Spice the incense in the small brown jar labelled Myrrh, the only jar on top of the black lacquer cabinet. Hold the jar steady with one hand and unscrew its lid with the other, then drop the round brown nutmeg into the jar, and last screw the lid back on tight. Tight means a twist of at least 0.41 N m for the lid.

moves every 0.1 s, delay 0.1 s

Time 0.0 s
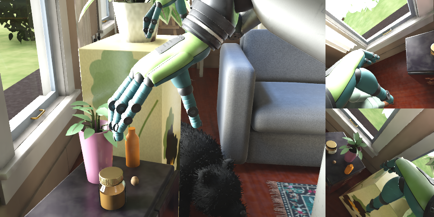C521 R506534487501600500402501480096t515488623i521606624m504606625r487607622l472604602e564537551 L500550363500600501598499519096t515512623i521394624m504394625r487393622l472396602e592534326

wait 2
Li501500500r500511501l500502501
Li502500500m501500500r500542494l502524507
Lm502500500r502563467l506554496
Lr503548448l507560467
Li501500500l505536455
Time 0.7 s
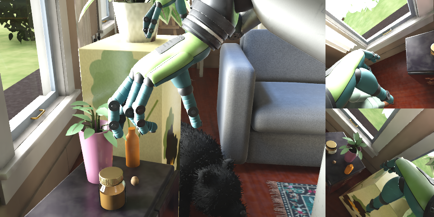C521 R506534487501600500402501480096t515488623i521606624m504606625r487607622l472604602e564537551 L500550363500600501598499519096t515512623i523395624m505394625r489452600l476441604e592534326

Ll501509467
Ll500499486
Li500502501r500500495l500499495
R508502490497500500500 L496505507t500494501i500509501m500506500l500499497
R521506474493501500500 L491513517500501500500t500489501i500514501m500512500
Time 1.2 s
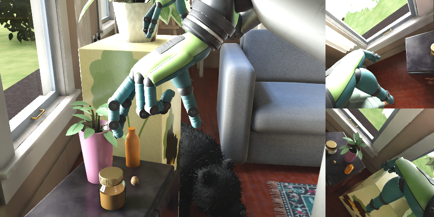C521 R506534486501600499402501480096t515488623i521606624m504606625r487607622l472604602e564537551 L500550364500600501598499519096t515512623i524396625m506394625r490460568l479461561e592534326

R530509463491502500500 L487519524500502500500t500489501i500512500m500512500
R534510458489502500500 L485522528500502500500t500489500i500503500m500511500
R536511455488502500500 L484523530500502500500t500495500i500503500m500505500
R536511456488502499500 L484522529t500499500i500501500m501500500
R536514457487502499500 L485523529500502501500t500490501i500506500m500504500r500500499l501500499
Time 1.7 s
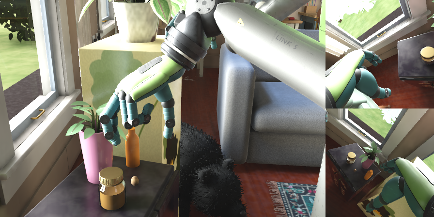C521 R523539464500598480401497484096t515488623i521606624m504606625r487607622l472604602e568547541 L493561378501600501599499516072t515497624i524410626m506410625r490460566l478461560e585541335

R534519458485503500500 L485523529499502501500t500498500i500501500m500502500r500499500l501500500
R532527461483503500500 L485523529499502500500t500492500i500503500m500504500r500500499
R529535466480503499500 L484523529500502500500t500503500i500499500m500499500r500500501
R524544472477504499500e571525513 L484522529t500503500m500499500
R518552480475505500500e579516522 L485522529500502501500m500499500
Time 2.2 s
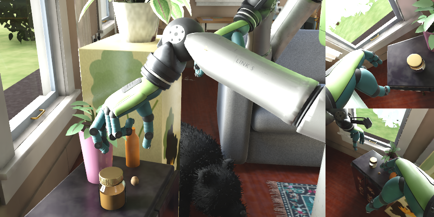C521 R541556441499584446400494493096t515488623i521606624m504606625r487607622l472604602e595566534 L483575395501600500599499513066t515493625i524413626m506412625r490460566l479461559e576548351

R512558488474505500500e579507524 L486521528
R508561493474505500500e571500519 L486520526500502500500
R503562499475505500500e557497510 L487518523
R500564503475505500500e545498500 L489517521500501501500
R498565506475505500500e531501491 L490515519500501501500
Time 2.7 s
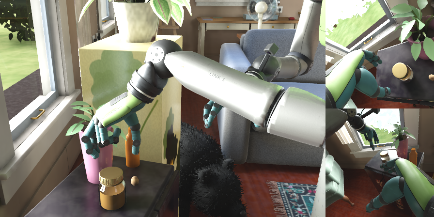C521 R545587435492550414400494505096t515488623i521606624m504606625r487607622l472604602e628567541 L476586409501600500600499509068t515495625i524412626m506412625r490460566l479461560e570551363

R497563507476506500500 L491513516
R497560507477506500500 L494509511500501500500
R497555505479505500500 L498504505
R497546504482504500500
R497538503485503500500e485509473
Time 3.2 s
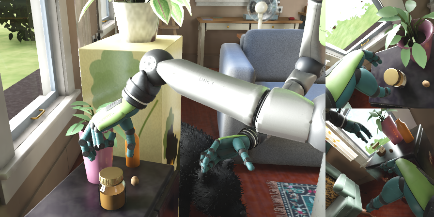C521 R544614437485515402401498515096t515488623i521606624m504606625r487607622l472604602e631570533 L473589414501600500600499508068t515495625i524412626m506412625r490460566l479461560e568551367

R499526502491502500500e489506479
R500511500 L500500500
R499502501
hold
hold
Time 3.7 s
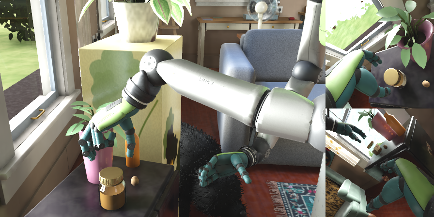C521 R543622437483504402402500517096t515488623i521606624m504606625r487607622l472604602e625572525 L473589414500600500600500508068t515495625i524412626m506412625r490460566l479461560e568551367

L500507501
L499517502
L499524502
L499525501
R500500500499500500500 L499521500
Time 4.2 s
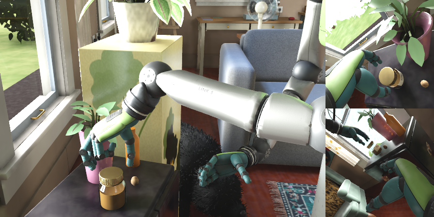C521 R543622437483504402402500517096t515488623i521606624m504606625r487607622l472604602e626572525 L473597415501600500600499508068t515495625i524412626m506412625r490460566l479461560e569553369

L500517500
L501511500
hold
hold
Lt500501500i500499500
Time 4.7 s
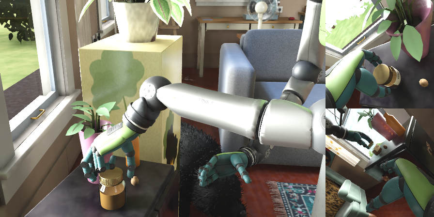C521 R543622437483503402402500517096t515488623i521606624m504606625r487607622l472604602e625572525 L473603415500600500600500508068t515495625i524412626m506412625r490460566l479461560e570554370

L500500500t500496500i500504500m500505500
Li500504500
Lm500505500
Lt500497500i500504500m500505500
Lt500497500i500504500m500505500
Lt500497500i500504500m500505500
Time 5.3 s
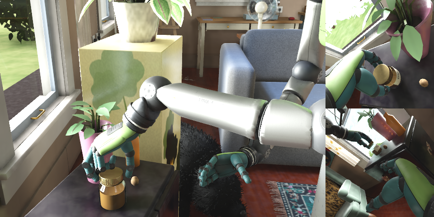C521 R543622437483503402402500517096t515488623i521606624m504606625r487607622l472604602e625572525 L473603415500600500600500508057t515490625i524418626m506419625r490460566l479461560e570554370

Lt500497500i500505500m500499500
Lt500496500i500505500m500499500
Lt500496500i500502500
Lt500499500m500501500
Lt501482497i499511498m500510498r500500498l500500499
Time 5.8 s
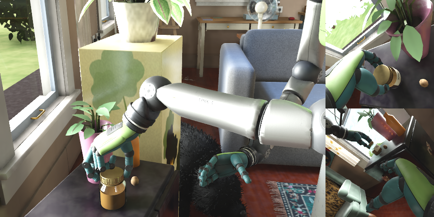C521 R543622437483503402402500517096t515488623i521606624m504606625r487607622l472604602e625572525 L473603415500600500600500508051t515486625i524421626m506420625r490460566l479461560e570554370

Lt503465491i498520496m500518495r500500497l500500497
Lt504455484i498525494m499522493r500500497
Lr500500497l501500497
L505492499t504455483i497527493m499524492r500500497
L514481498r500500497l501499498
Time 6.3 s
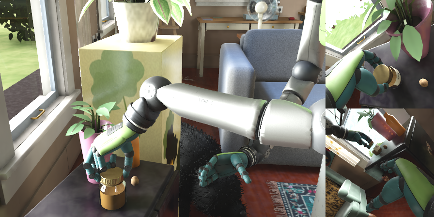C521 R543622437483503402402500517096t515488623i521606624m504606625r487607622l472604602e625572525 L473603415501600500600499508045t515483624i525423625m505422625r490460562l479461556e570554370

L526480497500507501500r500500497l500500498e514500475
L537490496500517500500e523499462
L540498495500529499500r500499497l500500498e524493455
L534500496500539499500e517483454
L528500496500545500500
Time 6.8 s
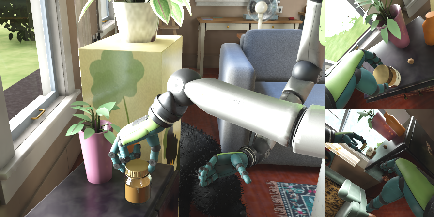C521 R543622437483503402402500517096t515488623i521606624m504606625r487607622l472604602e625572525 L490597413500600500597500476045t515483625i524423625m505423625r491460558l479460553e579554355

L526499496501546499500r499499499l500499499
L525499497501546499500
L524500497501546499500
L523501498501546499500r500499499l500499499
L522501500501545500500
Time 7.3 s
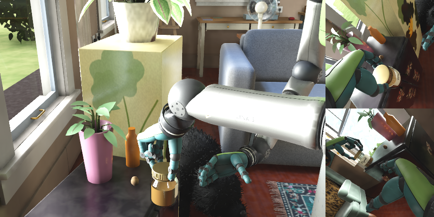C521 R543622437483503402402500517096t515488623i521606624m504606625r487607622l472604602e625572525 L504598411500600499545499411045t515483625i524423625m504423625r490459557l479459552e580541338

L522502501501546500500
L522503502500546499500
L521504503500546499500
L521505504500547499500
L520505505500546499500
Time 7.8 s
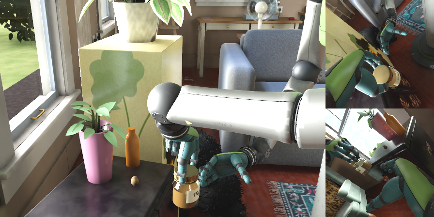C521 R543622437483503402402500517096t515488623i521606624m504606625r487607622l472604602e625572525 L518600412499600500454500411045t515483625i524423625m504423625r490458556l478458551e570538344

L520506506500546499500
L519507507499546499500
L518508508499547499500
L518509508499547499500
L517509508500546499500
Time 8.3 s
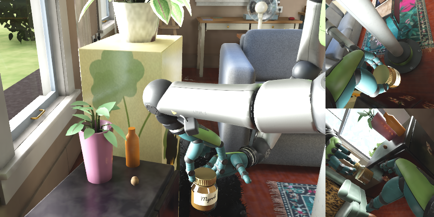C521 R543622437483503402402500517096t515488623i521606624m504606625r487607622l472604602e625572525 L528604415500600500405500470045t515483625i524423625m504423625r490458556l478458551e562538354

L516508509500545499500e483493521
L516508509499544500500e479485518
L514507507499539500500e479482516
L512506506499534500500e481481515
L510505505500528500500e485485513
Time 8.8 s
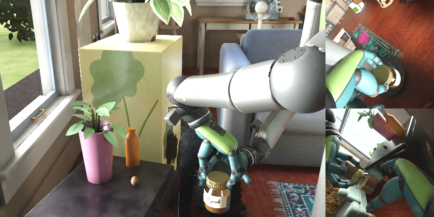C521 R543622437483503402402500517096t515488623i521606624m504606625r487607622l472604602e625572525 L536609419500600500412500548045t515483625i524423625m504423625r490458556l478458551e553534365

L509504504500523499500e491492510
L505502502500514499500
L502500501
L501499501500501500500
hold
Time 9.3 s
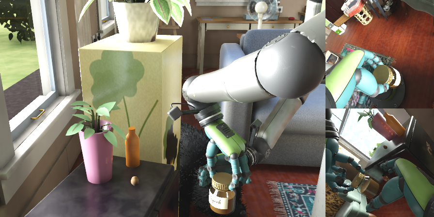C521 R543622437483503402402500517096t515488623i521606624m504606625r487607622l472604602e625572525 L539611420500600500429500571045t515483625i524423625m504423625r490458556l478458551e548529369

hold
R498500491t500506501i500494501m500494500r500494500l500496502
R495500479t500511501i500489501m500488500r500488500l500491504 Li497527492m501522492r500499500
R493500469t500511501i500488501m500488500r500488500l500493504
R493500465t500512500i500489500m500488500r500488500l500496502
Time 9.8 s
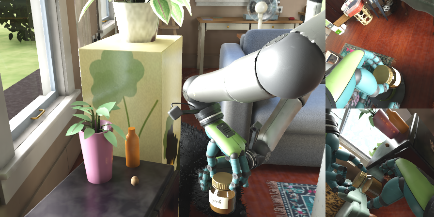C521 R542622431483503402402500517085t515497624i521596626m504597625r488597622l472598605e624573521 L540611421500600500429500571045t515483625i524423625m505423625r490457556l478458551e548529369

R493501468t500507501i500497500m500499500r500495500l501495502
R494502471t501523499i500489500m500495499r500496500l501494503
R495501477t500502500i500498500m500497500
R497501481t500513499i500492500m500493500l500497501
R498501487t500492500i500501500m500499501
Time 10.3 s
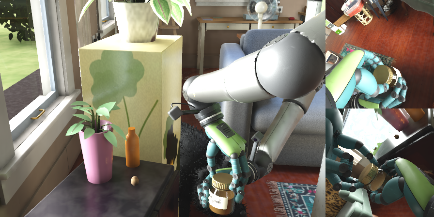C521 R539622416483503402401500517060t515512625i521586626m504588625r488588622l473589609e619574508 L540611420500600500429500571045t515484625i524424625m505423625r490457556l478458551e548529369

R499500495t500493499
Rt500491500i500504500
hold
Rt500501500i500501500m500499500l499503499
R500500500t500505500i500497500m500495500r500495500l499499499
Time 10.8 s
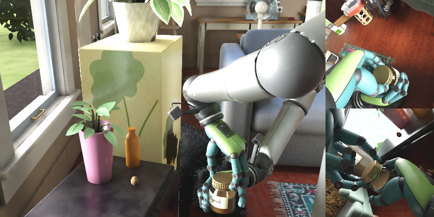C521 R538623413483503402401500517067t515506625i521588626m504587626r488588622l473587610e618574505 L540611421500600500429500571045t515484625i524424625m505423625r490457556l478458551e548529369

Rl499499499
Rt500504500i500497500m500495500r500495500
Rt500504500i500496500m500494500r500495500l499502499
Rt500504500i500496500m500494500r500495500l499503498
Rt500504500i500496500m500494500r500495500l499505498
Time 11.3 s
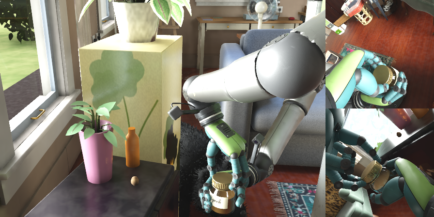C521 R538623413483503402401500517052t515513625i521582626m504578626r488580622l473582611e618574505 L540611421500600500429500571045t515484625i524424625m505423625r490457556l478458551e548529369

Rt500504500i500496500m500494500r500495500l499508498
Rt500504500i500495500m500494500r500495500
Rt500504500i500495500m500499500r500495500
Rt500501500i500499500m500498499r500499500
Rt501519496i500491498m500494497r500497499
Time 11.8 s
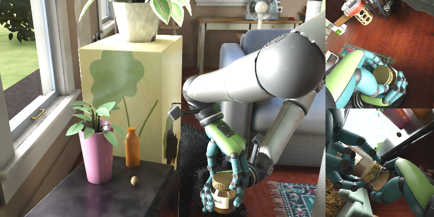C521 R538623413483503402401500517044t515517625i521578626m504574626r488575622l472590609e618574505 L540611421500600500429500571045t515484625i524424625m505423625r490457556l478458551e548530369

Rt503536489i500482496m500489496r500495499l500499500
Rt504543483i499477494m500486495r500493499l501498501
Rt503540485r501493498l500498501
Ri499477495m501485496r501492498l500497501
Rl500499500
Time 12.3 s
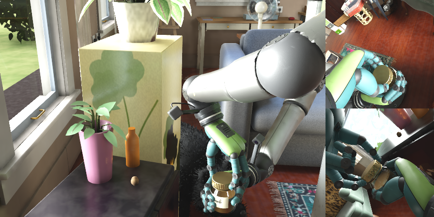C521 R539623413483503402401500517035t516523623i520576624m503571625r488574621l472588610e618574504 L540611421500600501429500571045t515484625i524424625m505423625r490457556l478458551e548529369

hold
Lt505454482m501522493
hold
L500500499499496500500
L500500499499490500500
L500500499500484500500
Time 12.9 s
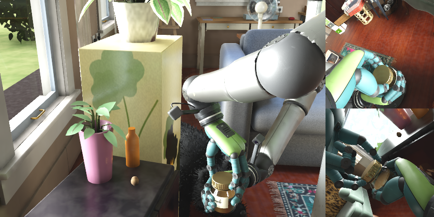C521 R539623413483503402402500517035t516523623i520576624m504570626r488574621l473584611e618574504 L540611421500600500428500569045t515484624i524424625m507423625r490457556l478458551e548530369

L500500500500479500500
L500499500500473500500t511453482m498522493
L501499500500467500500
L501500499500460500500t517453482i495525493
Rt503533487i500478495m500494497r500495499 L500500498500454501500e517505472
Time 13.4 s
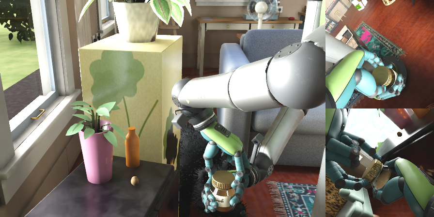C521 R539622413484503401401500516026t515528621i520573624m504564624r488569620l473584611e618574505 L540611421500600500403500525044t504483623i525426625m507422625r490457556l478458551e554534362

L500499499500450501500t522454482m498524492e521503468
L500499500501447500500t525453482e526504465
L499499499501447501500t527453482e529503464
L498499498500448501500e532501463
Rt507532488i499481496r500495499 L498500496500449501500t508454482m500523493e534500464
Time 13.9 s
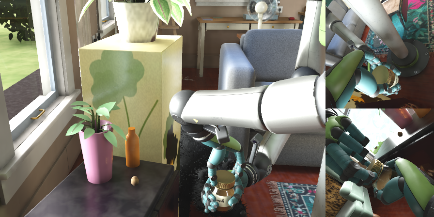C521 R538622413484503401401499516025t513528621i521572623m504564623r488569620l473584611e617574505 L540610421501600500416501445045t519483624i523424626m506423625r490457556l478458551e564535348

R500501504500502499500 L499501496500449502500t501455482i498528492e535498466
R500501504 L499501496499449502500t499456483e534496469
L500501496499450501500t498456483e533497474
L500501497499452501500e539509483
L501500497499454501500t497456483e546522493
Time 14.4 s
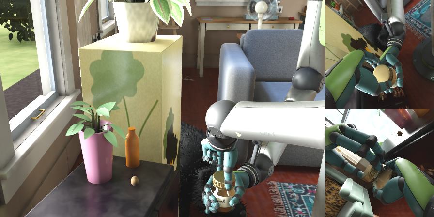C521 R539623412483503401401500517025t515528622i520572623m504564623r488568620l473584611e618574504 L540610422501600501495501400044t525482624i522423626m506423625r490457556l478458551e581535332

L501501497499455501500e546527501
L501501497498454501500t496456483e545530510
L500501498498453501500e545536521
L500501498498450501500
L500501498498449500500
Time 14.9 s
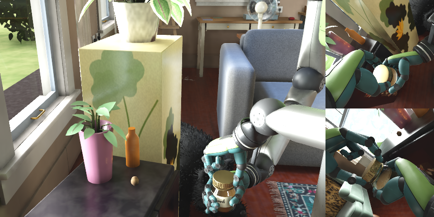C521 R539623412483503402401500517025t516528622i520572623m504564623r488568620l473585610e618574504 L540610422501600502573501432045t521482624i522423626m506422625r490457556l478458551e605550335

L500500498498448500500t497456483
L499500498498449501500
L499500498498450501500e524529567
L500500498498449501500e513522568
Rm500496499r500495499 L500500498498450501500t498456483e494514553
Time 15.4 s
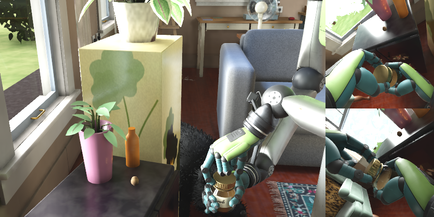C521 R539623412483504402401500517025t514528621i521572623m504564623r488568620l473585610e618574504 L540610421501600502598499521045t519483624i523423626m506422626r490457556l478458551e625570366

L499500498498451501500e483509546
L499498498498455501500i498527493e485506548
L500496499498461500500e489503547
L500496498498468500500e490500537
L500495498498477501500e488499522
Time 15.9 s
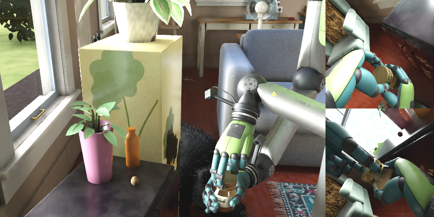C521 R539622412483503402401499517025t514528621i521571623m504564623r488568620l473585610e618574504 L540609421501600502547498588045t514484624i524425626m507423626r490457556l478458551e620574393

L500497499498488500500e491499507
hold
Rt507533488r500495499 L500500500
hold
L498497499500502500500
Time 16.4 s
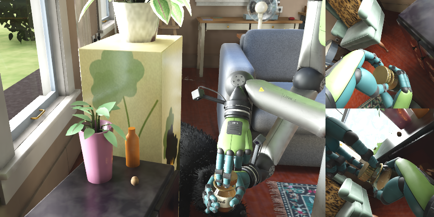C521 R539623413482504402402499518025t514528622i521571623m504564623r487568620l473585610e619574504 L539608421500600500525500597045t514484624i524425626m507423626r490457556l478458551e617574400

L491487498500507500500t504454483i497524493m499523491
L480481496500513500500
L463491494500518500500
L450505492500520500500
L445512490500521500500e465494480
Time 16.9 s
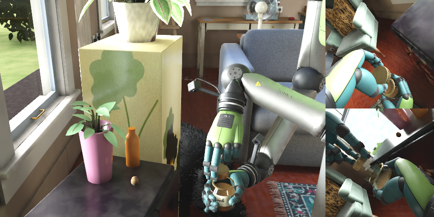C521 R538623413482503402402500518025t516528622i520572623m504564623r487567620l473586610e618574504 L528604419500600500544500590045t512484624i523425626m507422626r490457556l478458551e607573394

L444514490500521500500e465492479
L445515490501520500500e462488475
L447514492501519501500t507454483e458483467
Rr501495499 L450513491501518501500e460481470
L455513491501517500500e469484482
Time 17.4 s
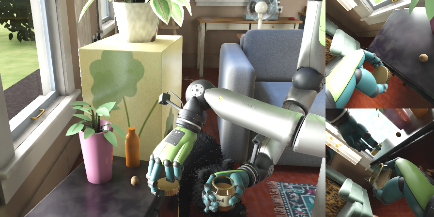C521 R538623413482503402402500518025t516528622i520572623m504564623r487567620l473586610e618574504 L501611414501600500571500571045t513484624i523425626m507422626r490457556l478458551e590568383

L462513493501515500500e477488492
L469514494500513501500
L481515496500508501500
L491515499501505501500
L497510501
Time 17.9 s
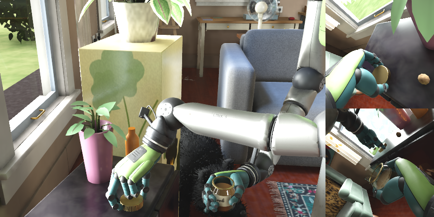C521 R538623413482503402402500518025t516528622i520572623m504564623r488567620l473586610e618574504 L483619410501600499586500552045t514484624i523425626m507423625r490457556l478458551e578562379

hold
hold
Lt507455484i498523493m499522492
Rm500497499r500494498 Lt503477496i499511498m500511497
Lt499500500i499500500m501500500
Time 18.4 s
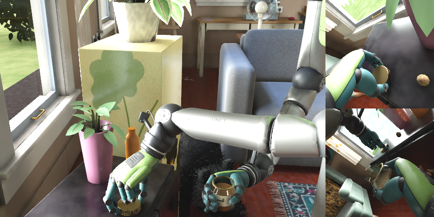C521 R538623413482503402402500518025t516528622i520572623m504564623r488567620l473586610e618574504 L482621411500600500587500550045t515484624i524425626m507423625r490457556l478458551e578562379

Lt498501500i500499500m500499500
Lt499500499i500498500m500498500
Lt500500499i500498500m500498500
Lt500502500i500497500m500496500
Rt504532488 Lt500508500i500491500m500490500r500502504l501502502
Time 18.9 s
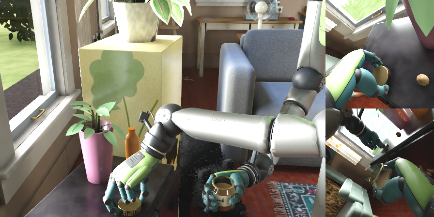C521 R538623413482503402402500518025t516528622i520572623m504564623r487566620l473586610e618574504 L482621411500600500587500550050t514487624i524423626m507421625r490457556l478458551e578562379

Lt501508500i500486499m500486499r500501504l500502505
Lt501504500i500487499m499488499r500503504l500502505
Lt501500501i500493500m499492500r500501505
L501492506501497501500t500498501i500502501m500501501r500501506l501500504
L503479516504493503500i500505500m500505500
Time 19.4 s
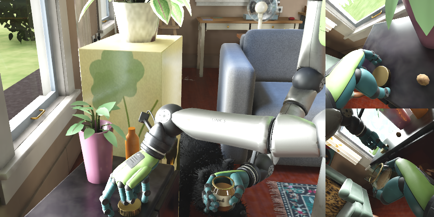C521 R538623413482503402402500518025t516528622i520571623m504564623r487566620l473586610e618574504 L482621411500600500587500550073t515494624i524408625m506405625r490460562l478461556e578562379

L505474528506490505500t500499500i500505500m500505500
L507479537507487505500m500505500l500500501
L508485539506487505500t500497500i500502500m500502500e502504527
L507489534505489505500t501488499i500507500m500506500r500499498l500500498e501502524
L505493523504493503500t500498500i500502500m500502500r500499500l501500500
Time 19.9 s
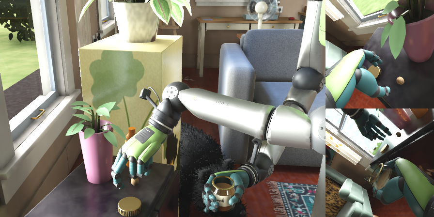C521 R538623413482503402402500518025t516528622i520571623m504564623r487566620l473586610e618574504 L485610428490599510574500567062t515491625i524415625m506412625r490460566l479461559e580564391

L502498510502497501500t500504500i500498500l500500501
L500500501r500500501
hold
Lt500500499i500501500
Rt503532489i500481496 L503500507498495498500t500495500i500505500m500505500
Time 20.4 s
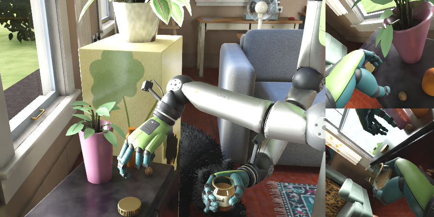C521 R538623413482503402402500518025t516528622i520571623m504564623r487566620l473586610e618574504 L486609432488598513571500571062t515492625i524414625m506414625r490459566l478461560e580564393

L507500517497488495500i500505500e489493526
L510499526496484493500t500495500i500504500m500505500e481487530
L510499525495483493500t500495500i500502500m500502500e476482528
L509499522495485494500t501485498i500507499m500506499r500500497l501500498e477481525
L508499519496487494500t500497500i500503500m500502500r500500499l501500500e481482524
